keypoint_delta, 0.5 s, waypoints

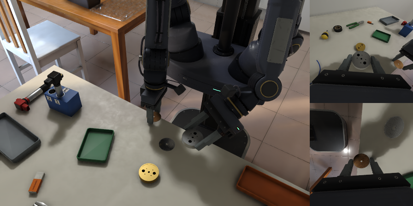R -2 684 644, -2 100 -6, -40 -6 -91, 51. L 108 582 466, -77 57 -28, -34 0 94, 57. Camera 694, 0 70 72, 100 0 0

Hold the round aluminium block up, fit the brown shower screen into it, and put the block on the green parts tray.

R502455480504499490494500510 L500500500504500490497500509
